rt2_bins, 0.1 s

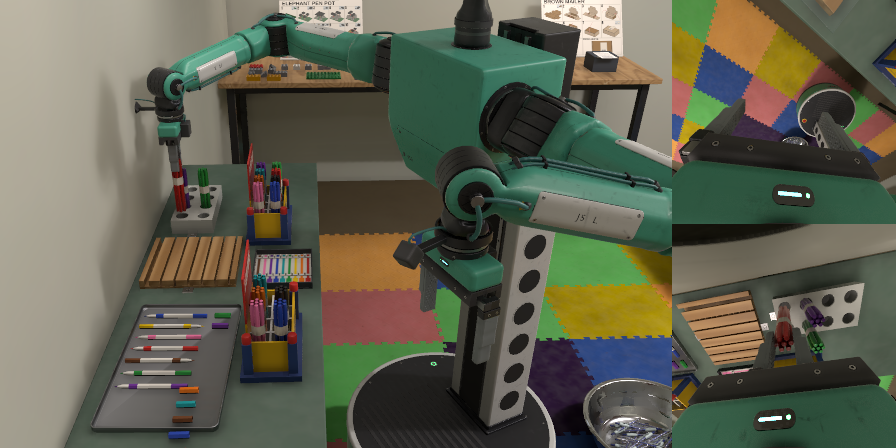R 571 -486 190, 0 0 -100, -40 -92 0, 25. L 436 515 321, 0 0 -100, 0 -100 0, 110. Base. Camera 880 1067 850, -39 -79 -48, -90 44 0

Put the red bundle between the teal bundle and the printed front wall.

0 124 139 136 128 128 128 254 128 128 128 128 128 128 0 128 128 128
